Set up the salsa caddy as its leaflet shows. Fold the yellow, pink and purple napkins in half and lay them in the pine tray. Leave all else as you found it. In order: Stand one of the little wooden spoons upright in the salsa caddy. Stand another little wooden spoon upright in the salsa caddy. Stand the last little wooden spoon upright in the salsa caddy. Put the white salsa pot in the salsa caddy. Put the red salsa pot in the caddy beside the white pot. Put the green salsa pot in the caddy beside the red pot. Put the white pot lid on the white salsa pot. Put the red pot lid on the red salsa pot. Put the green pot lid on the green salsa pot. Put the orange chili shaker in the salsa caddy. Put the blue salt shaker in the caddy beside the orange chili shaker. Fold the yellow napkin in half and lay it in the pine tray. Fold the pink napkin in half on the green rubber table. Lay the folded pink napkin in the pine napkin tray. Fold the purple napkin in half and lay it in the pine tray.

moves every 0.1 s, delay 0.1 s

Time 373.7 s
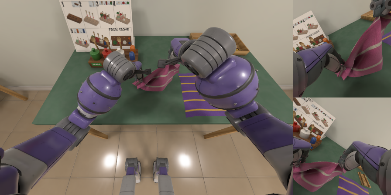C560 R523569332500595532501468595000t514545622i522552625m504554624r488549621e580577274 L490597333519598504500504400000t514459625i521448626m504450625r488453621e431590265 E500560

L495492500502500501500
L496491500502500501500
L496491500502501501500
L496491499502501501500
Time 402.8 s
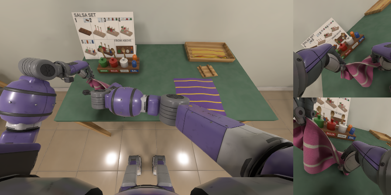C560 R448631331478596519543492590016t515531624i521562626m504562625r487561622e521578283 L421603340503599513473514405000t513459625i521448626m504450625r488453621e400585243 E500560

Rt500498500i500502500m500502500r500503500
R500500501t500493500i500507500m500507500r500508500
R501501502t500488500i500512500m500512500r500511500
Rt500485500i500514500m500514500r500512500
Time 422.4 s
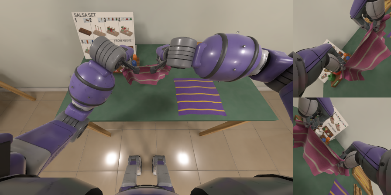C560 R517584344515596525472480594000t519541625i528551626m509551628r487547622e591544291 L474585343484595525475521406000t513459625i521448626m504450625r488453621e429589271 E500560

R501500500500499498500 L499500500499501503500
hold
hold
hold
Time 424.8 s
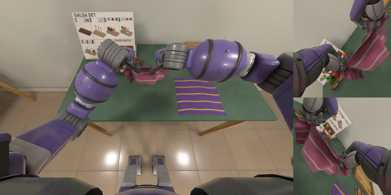C560 R517593350517595525470481593000t519541625i528551626m509551628r487547622e589546292 L474591350482595524473519406000t514458625i522447626m504450625r488453621e429589272 E500560

R500514505 L500512505
R500514503 L499513503
R500514501 L500513502
R500514499 L500513500
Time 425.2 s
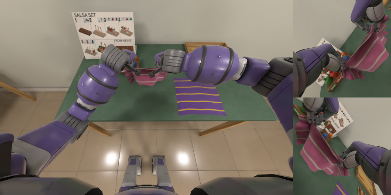C560 R517599353517595525470481593000t519541625i528551626m509551628r487547622e588550292 L474597352483595525472520406000t514458625i522447626m504450625r488453621e429590270 E500560

R500514498 L500513498
R500514497 L500513497
R500514496 L500514496
R500514495e500504498 L500514495
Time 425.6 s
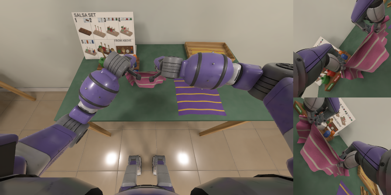C560 R517606352517595525470481593000t519541625i528551626m509551628r487547622e587553291 L474602352483595525472520406000t514458625i522447626m504450625r488453621e429591267 E500560

R500513494 L500514494
R500512494 L500512494
R500512493 L500513493
R501511493 L500511493
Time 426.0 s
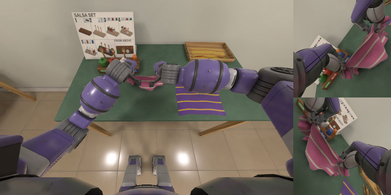C560 R517612349517595525470481593000t519541625i528551626m509551628r487547622e587556289 L475609349483595525472520406000t514458625i522447626m504450625r488453621e428594262 E500560

R501510492 L500512492
R500511491 L500511491
R500511490 L500511490
R500510489 L500511490
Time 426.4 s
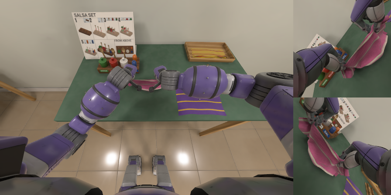C560 R517617346517595525470480593000t519541625i528551626m509551628r487547622e587559287 L475614345483595526472520406000t514458625i522447626m504450625r488453621e427595257 E500560

R501510489 L500511489
R501509489 L500510489
R500509489 L500510488
R500508489e501503498 L500509488
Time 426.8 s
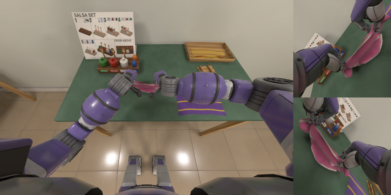C560 R517621341517595525470481593000t519541625i528551626m509551628r487547622e588562285 L475618341483595526472520406000t514458625i522447626m504450625r488453621e426597252 E500560

R500508489 L500509489
R500507490499500500500 L500509490499499499500
R500507490499501501500 L499509490
R501507490499502502500 L499508490498499498500
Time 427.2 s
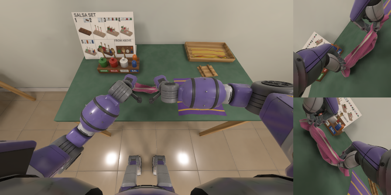C560 R517624336517595525470481594000t519541625i528551626m509551628r487547622e588563284 L475622336483595525473520406000t514458625i522447626m504450625r488453621e425598247 E500560

R501507490498501502500 L500508490498498498500e496500493
R501507490498501502500 L500507490499498498500e497500493
R500506490 L500507490499499499500
R500506490499501501500 L500507491498499499500
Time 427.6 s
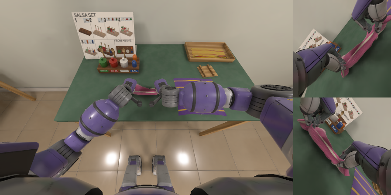C560 R517627332514596522473482595000t519541625i528551626m509551628r487547622e589565282 L475625331485596522476518405000t514458625i522447626m504450625r488453621e424598244 E500560

R500505491499501502500 L500506492499499498500
R501504493499501501500 L500505493499499498500
R500502495499501501500 L499503495
hold
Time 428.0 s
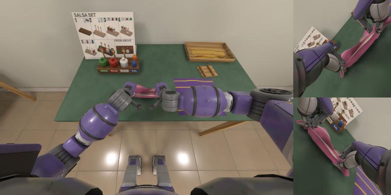C560 R518629328513597521474483595000t519541625i528551626m509551628r487547622e590567280 L475628328487597521477517404000t514458625i522447626m504450625r488453621e424599241 E500560

hold
L500500500
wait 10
Rt499524489i492490495m496490494r500503500 Lt503477489i498517493m501505497r500497501
Rt498506496i493501499m496502497r500511501 Lt502495496i499500499m500494499r500492500
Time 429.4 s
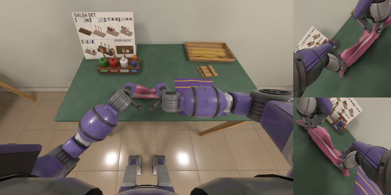C560 R517629328512597520475483595000t518542625i528551626m508551628r487547622e590567280 L475628328487597521477517404000t514458625i522447626m504450625r488453621e424599241 E500560

Rt498488499i495513500m498516500r498522502 Lt501513500i497487500m500487500r499481501
Rt499482500i498515500m499515499r500515500 Lt500518501i495488499m500487500r500484501
Rt499480501i498515499m499515499r501508499 Lt500519502i497484499m500487501r501491499
Rt499491501i499507500m499506499r501504498 Lt500509500i499492499r500494499
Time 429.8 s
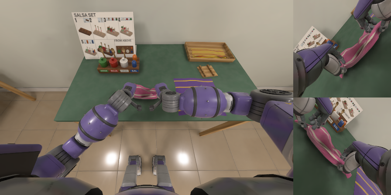C560 R517629328512597520475483595020t515530624i522565626m504565626r486565623e590567280 L475628328487597520477517404018t515471624i521437625m504437625r487436622e424599241 E500560

Rt500498500m500502500 Lt500502500i500496500
Rr500503500 Lm500499500
hold
hold
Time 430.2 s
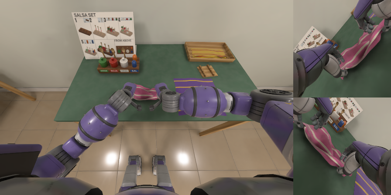C560 R517629328512597520475483595029t515525624i521569626m504569626r487569622e590567280 L475628328487597521477517404029t515475625i521431625m504431626r487431621e424599241 E500560

hold
R500501500
hold
R500500500
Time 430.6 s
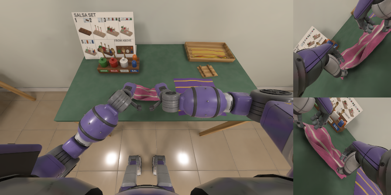C560 R517629328512597520475483595029t515525624i521569626m504569626r487569622e590567280 L475628328487597521477517404029t515475625i521431625m504431626r487431621e424599241 E500560

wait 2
R501500500500501501500 L499500500500499499500
R503499500500503502500 L498500499500497498500
R504498499501504503500 L496499499500496497500
R504498499501504504500 L495498499501495496500
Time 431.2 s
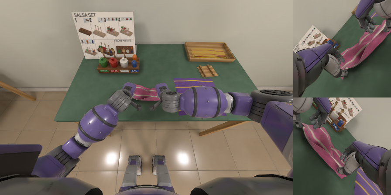C560 R518629328511597520478483596029t515525624i521569626m504569626r487569622e591567279 L474628327488597520480518404029t515475625i521431625m504431626r487431621e424599240 E500560

R505498499500505504500 L495498499501495495500
R506497500500506505500 L495499499500494495500
R506497500501507505500e505499497 L494499499500494495500
R505498499501506505500 L495499499501494495500
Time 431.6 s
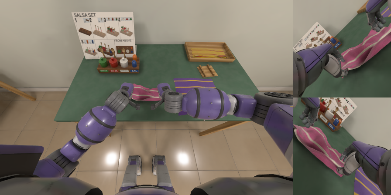C560 R520628327507598520486481597029t515525624i521569626m504569626r487569622e593567277 L472627327493598520488519403029t515475625i521431625m504431626r487431621e424599237 E500560

R505498499501506504500 L494499499501494496500
R505498499500505504500 L495498499500495496500
R504498500500504503500 L496499499500496497500
R503499500500503503500 L498499499500497498500
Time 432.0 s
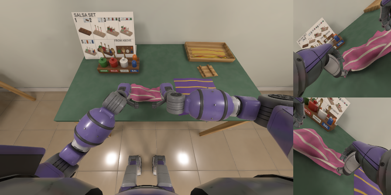C560 R522626327501598521496479598029t515525624i521569626m504569626r487569622e595567275 L470626326499598521499521402029t515475625i521431625m504431626r487431621e424600234 E500560

L499499500500498499500
hold
hold
hold
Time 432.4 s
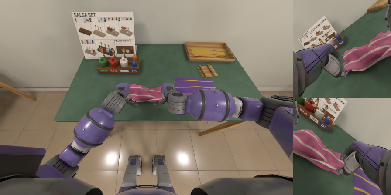C560 R523626327500598521499479598029t515525624i521569626m504569626r487569622e595567275 L469626326499598521501521402029t515475625i521431625m504431626r487431621e425600234 E500560

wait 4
R500498499499500500500t500498500i500502500m500502500r500502500 L501498500499500500500t500502500i500498500m500499500r500498500
R501495499497500500500t500493500i500507500m500508500r500508500 L502496500498500500500t500507500i500493500m500493500r500492500
R501494499496500500500t500487500i500512500m500513500r500513500 L504494500496500499500t500513500i500487500m500488500r500487500
R501494498494500500500t500484500i500516500m500516500r500514500 L504494499494500499500t500516500i500484500m500484500r501485500
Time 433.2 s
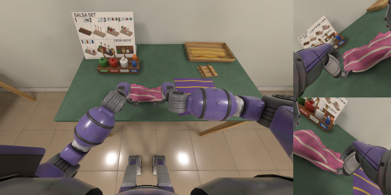C560 R523625326500598517499483598043t515518624i521576626m504576626r487577622e596566275 L470625326500598517502517402042t515482625i521424625m504424626r487424621e426600236 E500560

R502494498493500500500t500485500i500514500m500514500r500514500 L504494500493500500500t500515500i500485500m500485500r500486500
R502494498493500500500 L504495500493500500500i500491500
R501496499493500500500 L504496500493500500500r500495500
R500498499493500500500 L502498500493500500500
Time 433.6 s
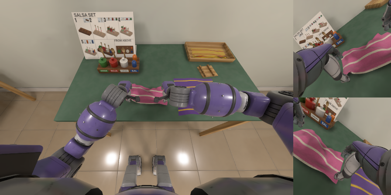C560 R523623325500600508499492600070t515504624i521589626m504590626r487590622e596564276 L472623326500600509502509400071t515496625i521410625m504410626r487410621e428600240 E500560

R500499500492500500500 L501499501492500500500
R500500501492500499500 L501501501492501500500
R500503502492500500500 L501503502492501500500
R500506501492500500500e497495506 L500505501492500500500
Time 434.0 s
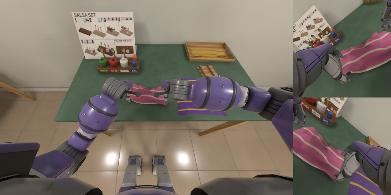C560 R523623325500600497499503600072t515503624i521590626m504590626r487591622e596562278 L472623326500600497501497400072t515497625i521410625m504409626r487409622e430600245 E500560

R500507501492500500500 L500506501492500500500
R500507501494500500500 L500508501494500500500
R500509501 L500509501496500500500
R500509500499500500500 L500509500
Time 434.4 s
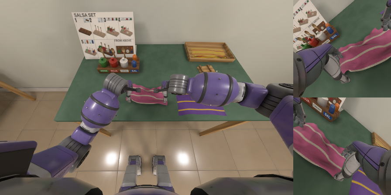C560 R523626325500599487499513599072t515503624i521590626m504590626r487591622e594561281 L473627326500599486501486401072t515497625i521410625m504409626r487409622e432599249 E500560

R500509499 L500509500
R500509500 L500509500
R500508500 L500507500
R500506500 L500506500
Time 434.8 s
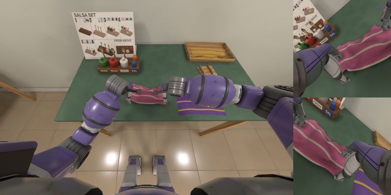C560 R523630325500599486499514599072t515503624i521590626m504590626r487591622e593563280 L473630326500599486501486401072t515497625i521410625m504409626r487409622e432600248 E500560

hold
hold
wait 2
L500501500
R500501500
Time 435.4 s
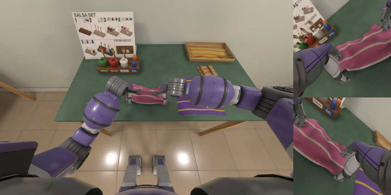C560 R523631325500599486499514599072t515503624i521590626m504590626r487591622e593563280 L473631326500599486501486401072t515497625i521410625m504409626r487409622e432600248 E500560

L500501500
R500501500 L500501500
R500501500
L500501499
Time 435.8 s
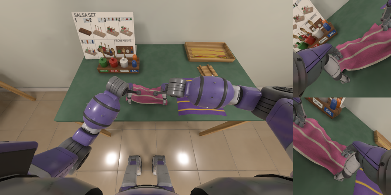C560 R523631325500599486499514599072t515503624i521590626m504590626r487591622e593563280 L473631326500599486501486401072t515497625i521410625m504409626r487409622e432600248 E500560

R500501500 L500502499
R500501500
R500501500 L500501500
L500501500
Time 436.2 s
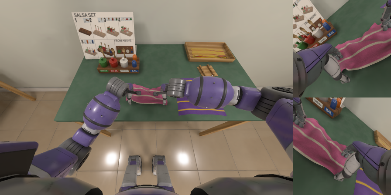C560 R523632325500599486499514599072t515503624i521590626m504590626r487591622e593564280 L473632326500599486501486401072t515497625i521410625m504409626r487409622e432600247 E500560

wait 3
R500501500
L500501500
R500501500
R500501500 L499502500
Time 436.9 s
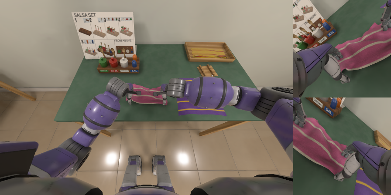C560 R523632325500599486499514599072t515503624i521590626m504590626r487591622e593564280 L473632326500599486501486401072t515497625i521410625m504410625r487409622e432600247 E500560

R500502502 L499502501m501500500
R501502503 L498501502
R501502504m500501500 L497501503m500499500
R501502505i500502499m500502500 L497502504
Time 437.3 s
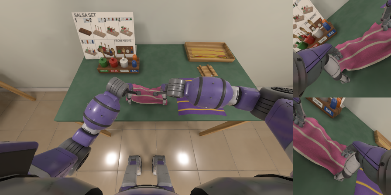C560 R523632326500599487499513599070t515503624i521589626m504589625r487591622e593564280 L472632326500599486501486401072t515497625i521410625m505410625r487409622e432600248 E500560

R501501506i500503499 L497501504
R501501506 L497501503
R501501506i501503500m500503500 L497501503
R500501505 L497501504m499497500
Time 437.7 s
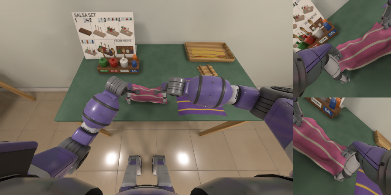C560 R524632328500599487499513599071t515503624i521590625m504589625r487591622e592564281 L471632327501599486501486401071t515497625i521410625m504411625r487409622e431600248 E500560

R500502505m500503500 L497501504
R500502505m500503500 L498501503
R501501505i500502500 L498502503
R501502505 L497502504i499499500m500498501
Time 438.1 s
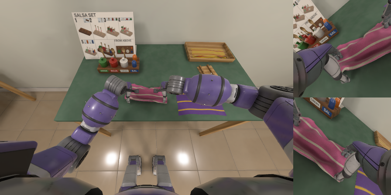C560 R524632330500599487499513599072t515503624i522590625m504591625r487591622e592563281 L470633329501599486501486401072t515497625i521410625m504410625r487409622e431599249 E500560

R501502505 L497501504i499498500
R500502505 L497501503
R501502505 L497502503
R501502505i499503500 L497502503
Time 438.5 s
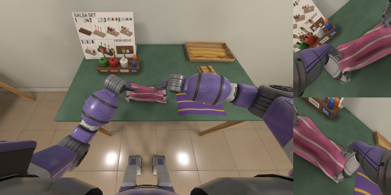C560 R524633332500599487499513599072t515503624i521590625m504591625r487591622e591563282 L469632330500599487501487401072t515497625i521410626m504410625r487409622e430599250 E500560

L498502503
Rm500501501 Lm499497500
hold
Li500498499
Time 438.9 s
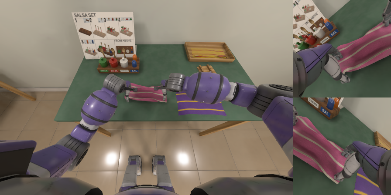C560 R524632333500599487499513599073t515503624i521591625m504591625r487591622e591563282 L469632331501599487501487401072t515497625i521410626m504410625r487409622e430599250 E500560

Rm500501500
Lm500497500
hold
Ri501500500 Li501500500
Lm499496501
Li500500501
Ri500499500
R500501502 L499501501i500501501
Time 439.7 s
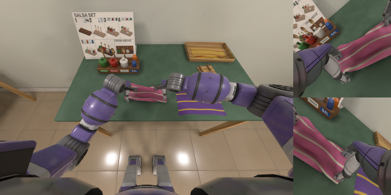C560 R524632333500599487499513599073t515503624i521592625m504591625r487591622e591563282 L468632331500599487501487401073t515497625i521409625m504410625r487409622e430599250 E500560

R501502504 L499501502
R501502505
R501502505 L499502502
R501501506 L498501503m500497500
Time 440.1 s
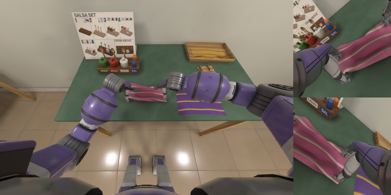C560 R524633335500599487499513599071t515503624i521589626m504590625r487591622e590563283 L468632331501599487501487401072t515497625i522410626m504409626r487409622e430599251 E500560

R501501506 L498501503i499500499
R500502506i500503500 L498502503i499499499
R500502506 L499501503
R501502506 L499501503
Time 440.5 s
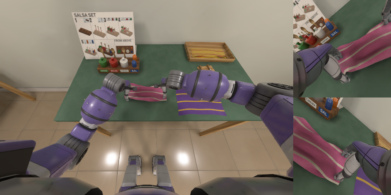C560 R524632337500599487499513599071t515503624i521589626m504590625r487591622e590563283 L468632332500599486501486401072t515497625i521410625m504409625r487409622e430599251 E500560

R501502506
R501502506i500503499m499503501 L499502502
R501501505 L499502502m500498500
L499501502
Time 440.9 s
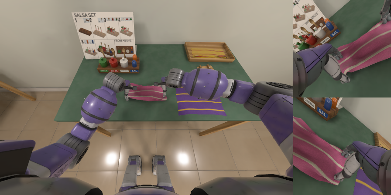C560 R525632339500599487499513599072t515503624i521591625m504590626r487591622e589563284 L468633333500599486501486401072t515497625i521410625m504410625r487409622e430598252 E500560

R500502502i500500501
Ri500499501
Rm500504500
R501502500i500499500
Rm501505500 Li500499501
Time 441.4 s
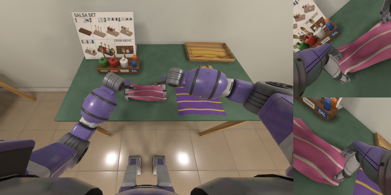C560 R525632340500599487499513599072t515503624i521591626m504590626r487591622e589563284 L467633333500599486501486401072t515497625i521410625m504409625r487409622e430598252 E500560

hold
Rm500504500
hold
Lm499499500
Lm499500500
R500500500i500500499 L500501500500500500500i500499499
R500499500500500500500 L500499500501500500500m500501500
R500496500501500500500 L500496500m501502500
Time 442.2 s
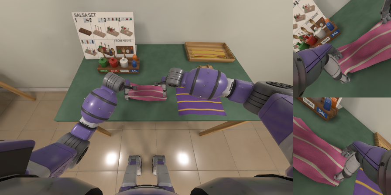C560 R525632340500599487499513599073t515503624i521590625m504592625r487591622e589563284 L467632333501599487501487401073t515497625i521410626m503408625r487409622e430598251 E500560

R500493499502500500500m500500499 L500492500502499500500
R500492499502500500500i500500501m500497500 L500491500503499500500
R500492499502500500500 L500493499503500500500
R500494500502500500500 L500495499
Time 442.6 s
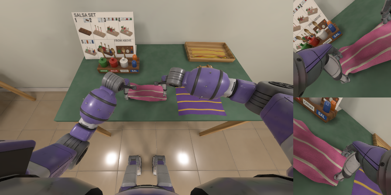C560 R525630339500599489499511599073t515503624i521590625m504593625r487591622e590562284 L467630333501599490502490401072t515497625i521409625m504410625r487409622e430598251 E500560

hold
hold
Ri500501500 L500500501501500500500t500501500i500502500r500501500
R500499499502500500500t500506500i500495500m500494500r500494500 L500499500502500500500t500495500i500507500m500506500r500506500
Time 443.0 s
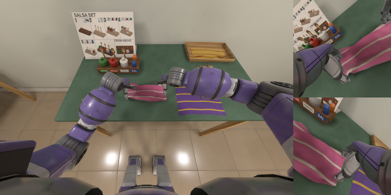C560 R525628340500600491499509600072t515503624i521590626m504591625r487591622e590562283 L467628333501600491501491400072t515497625i521409625m504410625r487409622e430598251 E500560

R499498498503500500500t500512500i500489500m500488500r500489500 L500498498503500500500t500490500i500512500m500512500r500512500
R499498494504500500500t500512500m500488500r500488500 L500498497505500501500t500490500i500513500m500512500r500512500
R499498490505500500500t500511500i500490500m500488500r500488500 L501498495506500501500t500490500i500512500m500512500r500512500
R498498486506500500500t500508500i500495500m500495500r500495500 L502498493505500500500t500491500i500505500m500505500r500505500
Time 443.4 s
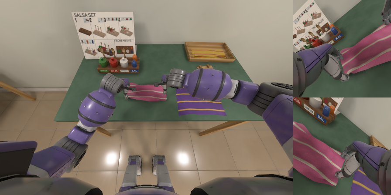C560 R524627338500600496499504600050t515514624i521580626m504579626r487579622e592563281 L467627332500600497501497400050t515488625i521423625m504422625r487421622e429599247 E500560

R497499482506500500500t500502500i500494500m500495500r500495500 L502499492505500500500t500492500i500503500m500505500r500504500
R497500481506500500500t500503500i500495500 L501499492506500500500t500495499i500504500r500502500
R497500482506500500500i500496499e504504493 L501499491506500500500t500499500i500501500
R497500483506500500500t501512498i500493499m500496499 L502500491506500500500t500494499i500502500m500502500
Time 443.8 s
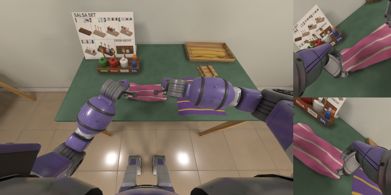C560 R523627331500600505499495600037t515520625i521573626m504572626r487573622e594565277 L468627329500600506501506400035t515479624i521429625m504428625r488427622e427600241 E500560

R497500485505500500500t500502500i500499500m500499500 L502500493506500500500t500499500i500499500m499500500
R498500489505500500500t500498500i500502500m500501500 L501500495505500500500m500499500
R499500493504500500500 L500501497504500500500t500502500m500499500
R500502497502500500500 L500502498
